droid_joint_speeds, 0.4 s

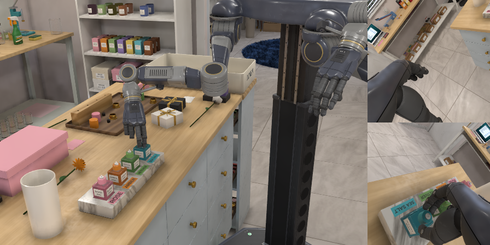R joints -31 70 88 82 -33 -101 -106, 540 -180 100, 1 1 -100, 52 85 2, 28, tips 15 25 124, 23 69 126, 6 68 125, -10 40 66, -21 39 60. L joints 92 79 -42 113 87 -102 13, 356 400 349, 0 0 -100, -100 0 0, 96, tips 15 12 123, 21 -106 124, 4 -106 125, -13 -107 122, -28 -104 102. Torso joints 688. Base. Camera 1259 902 737, -59 -70 -40, -75 66 -3

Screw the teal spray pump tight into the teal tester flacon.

[0.01, 0.00, -0.01, -0.02, 0.00, -0.01, -0.01, 0.72, 0.000, 0.005, 0.000, 0.000, -0.007, 0.000, 0.000, -0.006, 0.000, 0.000, 0.000, 0.000, 0.000, 0.000, 0.000, -0.01, 0.00, 0.00, 0.00, 0.00, 0.00, 0.01, 0.00, 0.000, 0.000, 0.000, 0.000, 0.000, 0.000, 0.000, 0.000, 0.000, 0.000, 0.000, 0.000, 0.000, 0.000, 0.000, 0.000, 0.000, 0.000, 0.000]
